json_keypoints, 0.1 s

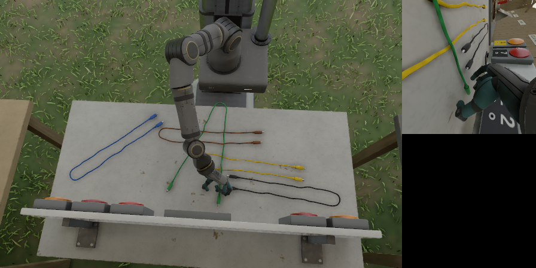R 624 -1 13, 60 -12 -79, 19 98 0, 37, tips 13 5 95, 13 74 95, 6 37 62. Base. Camera 786 -7 1120, -33 -6 -94, -7 100 -4
{"arm": {"points": [551.6, 12.5, 108.2, 618.3, -29.4, 13.3, 629.2, 26.8, 13.4], "thumb": [12.6, 5.5, 94.6], "index": [12.6, 74.1, 95.4], "middle": [5.6, 36.5, 62.5]}, "base": [0.0, 0.0, 0.000]}

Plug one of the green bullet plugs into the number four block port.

{"arm": {"points": [540.2, 14.4, 123.0, 606.8, -27.3, 27.9, 617.8, 28.7, 28.1], "thumb": [12.7, 5.7, 94.6], "index": [12.7, 73.4, 95.4], "middle": [5.6, 36.5, 62.4]}, "base": [-0.1, -0.1, 0.000]}
